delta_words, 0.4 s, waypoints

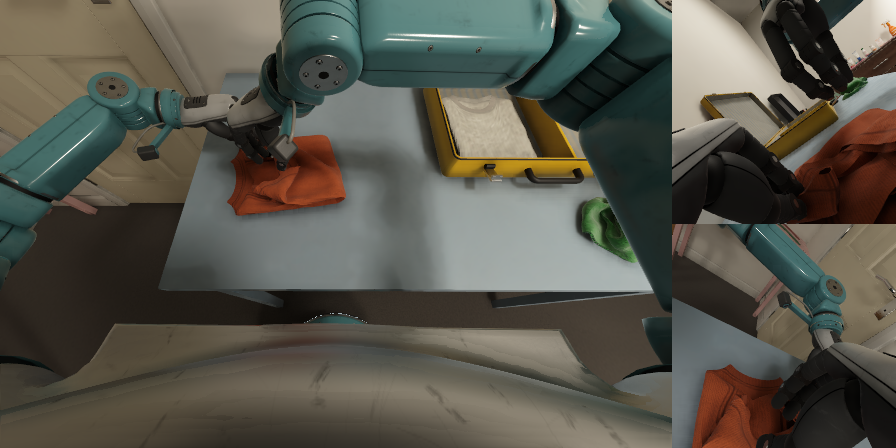R -112 303 254, 0 100 0, -90 0 44, 27, tips 15 26 124, 21 68 125, 4 68 125. L -165 363 357, 58 81 2, -79 58 -20, 0, tips 15 -37 126, 22 -51 126, 4 -53 127. Base. Head 1 66. Camera 410, 0 91 41, 100 0 0

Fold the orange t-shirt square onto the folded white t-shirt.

R right 1 down 13 away 8 cw 9 open 1t500500500i500500500m500500500 L right 0t502483494i498510496m500506497 B500500500
